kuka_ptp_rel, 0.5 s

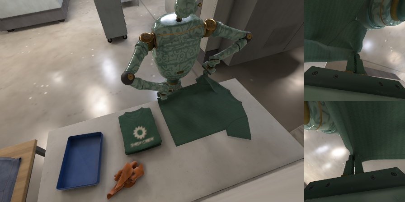R joints 78 44 -124 120 -125 72 -31, 225 -202 861, -33 0 -94, 94 0 -33, 5. L joints 62 68 -107 144 88 -92 33, 148 252 923, -29 0 -96, -92 -28 28, 3. Torso joints 421. Base. Camera 981 -448 1853, -60 12 -79, 29 95 -7

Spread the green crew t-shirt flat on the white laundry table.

R: PTP_REL {A1 2.70, A2 -1.36, A3 2.21, A4 -6.18, A5 10.81, A6 3.25, A7 -10.60}
R: GRIP(6.0)
L: PTP_REL {A1 10.63, A2 -3.90, A3 6.20, A4 -10.06, A5 23.21, A6 -6.60, A7 -17.43}
L: GRIP(0.5)
